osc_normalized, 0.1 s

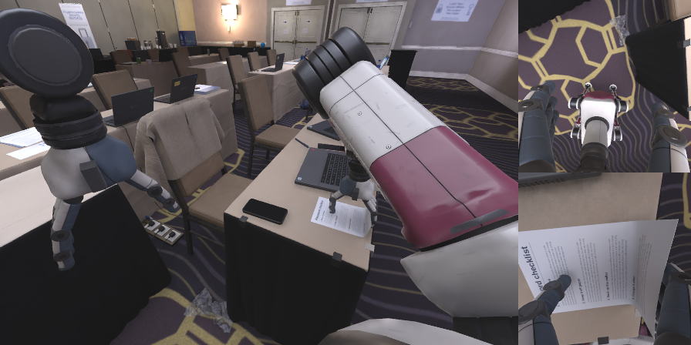R 438 -598 22, -7 -4 -100, -88 -46 8, 100, tips 0 -57 145, 23 60 147, 0 60 147, -23 60 147. L 530 -21 269, 0 0 -100, 0 -100 0, 126, tips 0 76 145, 23 -74 147, 0 -74 147, -23 -74 147. Camera 217 -53 520, 67 -50 -55, -60 -80 0

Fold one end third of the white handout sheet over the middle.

[0.008, 0.001, 0.004, -0.012, 0.016, 0.002, -0.41, 0.000, 0.000, 0.000, 0.000, 0.000, 0.000, 0.000, 0.000, 0.000, 0.000, 0.000, 0.000, 0.000, 0.000, 0.000, 0.000, 0.000, 0.000, -1.00, 0.000, 0.000, 0.000, 0.000, 0.000, 0.000, 0.000, 0.000, 0.000, 0.000, 0.000, 0.000]
